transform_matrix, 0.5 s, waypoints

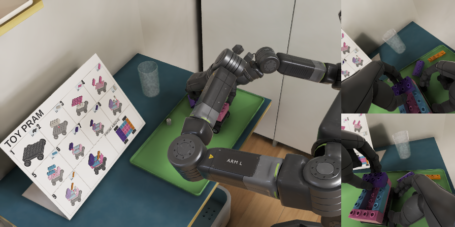R 476 -103 41, -3 77 -64, 99 -5 -10, 44, tips 16 17 124, 24 76 125, 6 76 125, -10 40 66, -21 39 59. L 502 -48 103, 0 -4 -100, -100 -7 0, 26, tips 17 -25 124, 24 -67 125, 7 -66 125, -10 -43 56, -22 -42 51. Base. Camera -26 767 1034, 44 -54 -71, -82 -57 -8
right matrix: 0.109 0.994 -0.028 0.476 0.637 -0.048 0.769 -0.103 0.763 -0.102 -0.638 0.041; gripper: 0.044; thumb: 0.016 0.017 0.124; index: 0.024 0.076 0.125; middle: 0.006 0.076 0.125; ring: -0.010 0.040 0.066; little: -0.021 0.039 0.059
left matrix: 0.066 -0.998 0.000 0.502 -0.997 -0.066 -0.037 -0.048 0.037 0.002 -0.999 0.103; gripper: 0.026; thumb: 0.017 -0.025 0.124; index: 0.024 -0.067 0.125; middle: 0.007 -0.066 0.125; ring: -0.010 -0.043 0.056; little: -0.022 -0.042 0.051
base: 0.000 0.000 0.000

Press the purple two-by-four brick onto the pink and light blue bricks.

right matrix: 0.108 0.994 -0.031 0.475 0.645 -0.047 0.763 -0.104 0.757 -0.102 -0.646 0.036; thumb: 0.009 0.016 0.124
left matrix: 0.066 -0.998 -0.002 0.502 -0.997 -0.066 -0.036 -0.048 0.035 0.005 -0.999 0.089; gripper: 0.010; thumb: 0.019 -0.062 0.109; index: 0.021 -0.049 0.119; middle: 0.006 -0.049 0.118
